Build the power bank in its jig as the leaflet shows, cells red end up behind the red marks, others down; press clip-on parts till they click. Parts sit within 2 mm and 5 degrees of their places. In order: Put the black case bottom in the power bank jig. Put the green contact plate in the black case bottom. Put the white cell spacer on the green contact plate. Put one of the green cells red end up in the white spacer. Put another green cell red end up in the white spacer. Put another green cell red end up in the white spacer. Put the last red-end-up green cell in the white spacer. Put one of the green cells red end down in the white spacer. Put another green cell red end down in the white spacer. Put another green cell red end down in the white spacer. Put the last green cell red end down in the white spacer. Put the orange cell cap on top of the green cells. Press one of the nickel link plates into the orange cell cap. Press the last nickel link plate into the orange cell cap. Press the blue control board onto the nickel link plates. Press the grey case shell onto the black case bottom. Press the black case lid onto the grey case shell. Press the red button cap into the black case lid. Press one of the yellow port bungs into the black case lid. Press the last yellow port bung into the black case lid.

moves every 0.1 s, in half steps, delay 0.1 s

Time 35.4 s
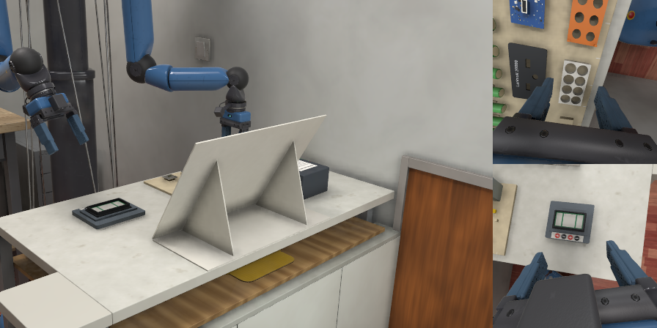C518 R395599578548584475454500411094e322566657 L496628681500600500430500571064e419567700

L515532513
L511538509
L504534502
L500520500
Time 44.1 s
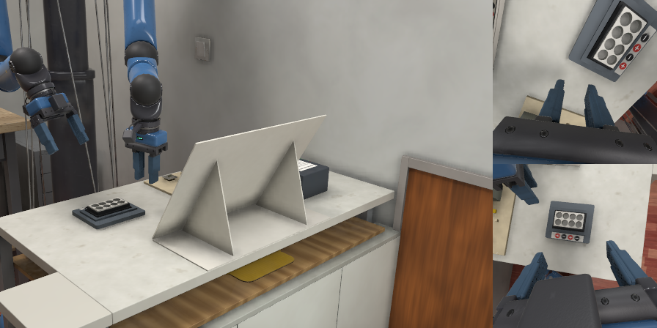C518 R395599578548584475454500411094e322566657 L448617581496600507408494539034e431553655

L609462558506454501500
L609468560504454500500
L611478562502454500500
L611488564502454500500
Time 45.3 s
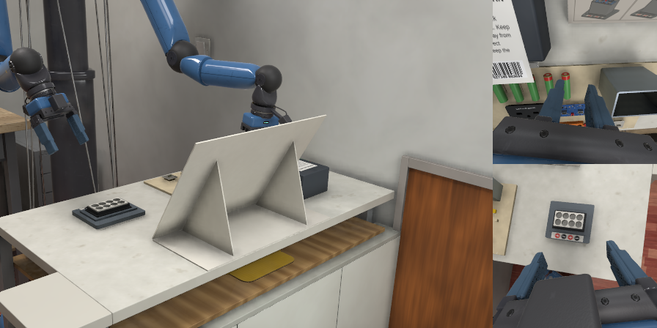C518 R395599578548584475454500411094e322566657 L515620628488599503421492439034e458552673

L525540536500484498500
L516540527502490498500
L514542525
hold
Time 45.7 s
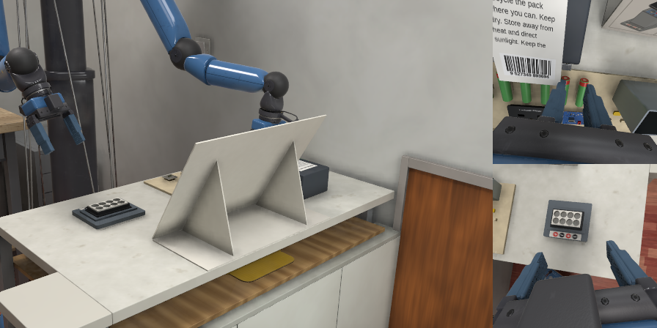C518 R392599577549584475453501412094e321566657 L517624631490600499428492431029e459552674

hold
hold
hold
hold
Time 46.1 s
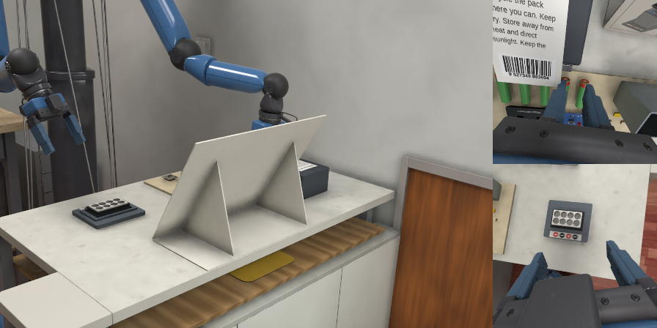C518 R393599578548584475453501412094e322566657 L518624631490599499428492431027e459552674

L516534527506496503500
R514498503
hold
hold
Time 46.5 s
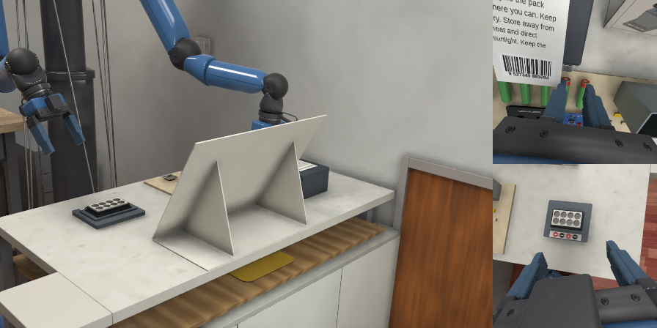C518 R393599578548584475453501411094e322566657 L518624631490600500428493431027e459552674

L518550522510496497500
L519566516515498493500
L520578518510498495500
L518576522
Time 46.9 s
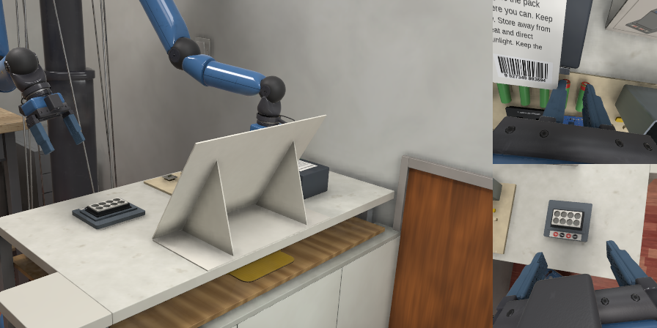C518 R393599578549584475453501411094e322566657 L518629631495600505428500431029e459551672

L514568521
L516514499500500502500
hold
L514520499499500508496
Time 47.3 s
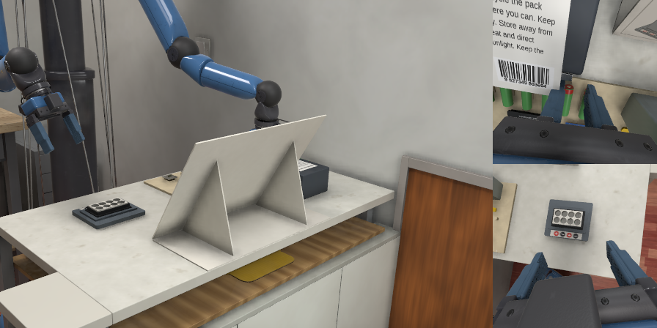C518 R394599579548584475454501411094e322566657 L519629631500600506429504430031e457553673

hold
hold
L506514497495502510496
L495510493490502517505
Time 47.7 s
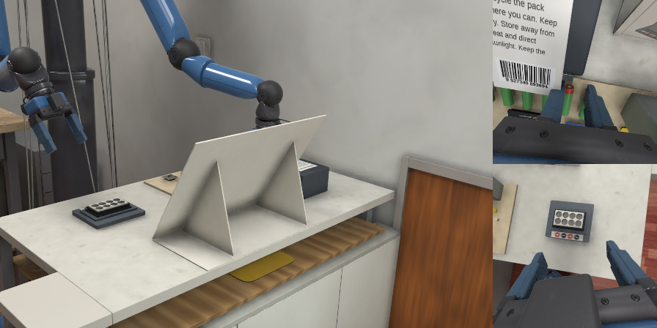C518 R394599578548584475454501411094e322566657 L520629631499600506429503430028e459552673

L479512486488502523515
L472514481488502523500
L473516484490502517500
hold
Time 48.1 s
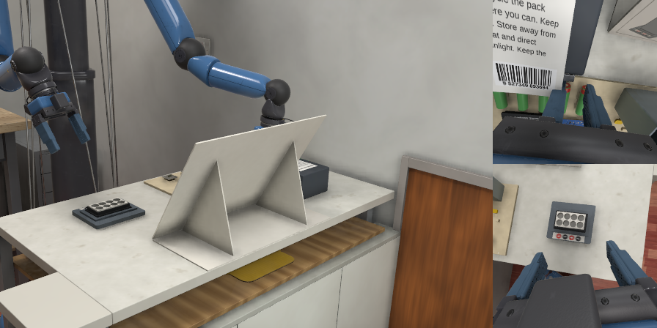C518 R396599579548584475454500411094e322566657 L518628630487599497430489430028e461551673

hold
L488518497501502506485
L488518497499502506500
hold
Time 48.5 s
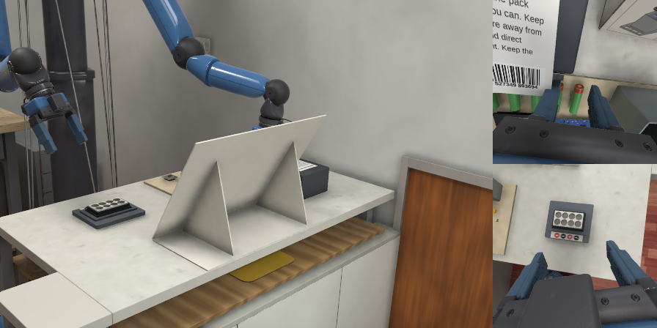C518 R395599578548584475454500411094e322566656 L517628629486599497430488430043e460551673

hold
hold
hold
L489488491500502502500
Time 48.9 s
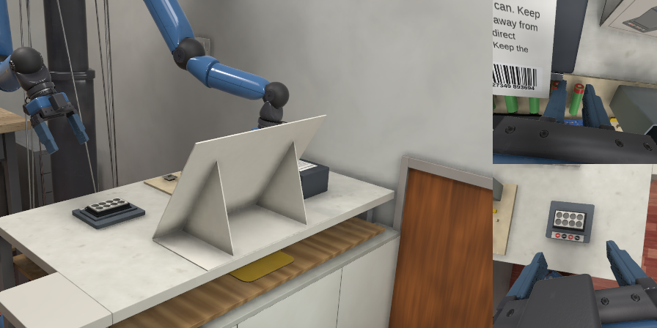C518 R395599578548584475454500411094e322566657 L515631628484599497430487430027e460551672

L479478492
L482484496
hold
hold
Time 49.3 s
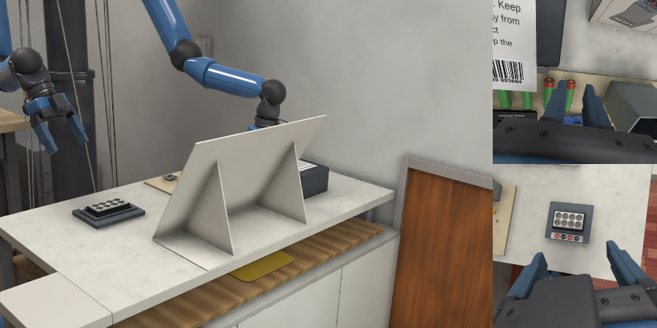C518 R395599578548584475454500411094e322566657 L512628627484599497429486431027e457553673

hold
hold
hold
L506518497502500498500
